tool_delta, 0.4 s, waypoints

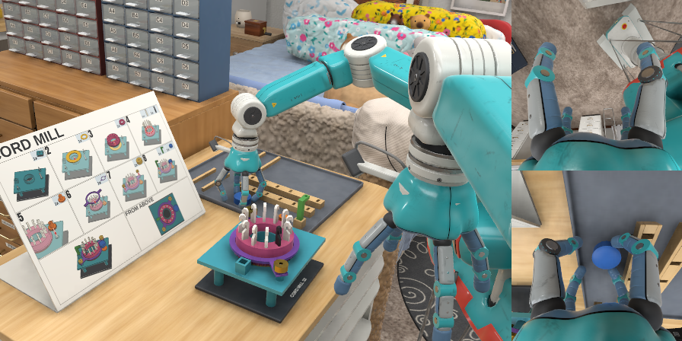R -5 626 1123, -5 100 -6, 98 6 20, 57, tips 0 -35 123, 35 0 123, 0 35 124, -34 0 123. L 178 335 439, 0 100 0, -9 0 100, 126, tips 0 73 123, 73 0 123, 0 -73 123, -73 0 123. Base. Camera 1380, 2 44 90, 100 -5 0

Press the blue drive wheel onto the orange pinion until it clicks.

R500500500500499500499i500500500m500500500r496500500 L500500500 B500500500
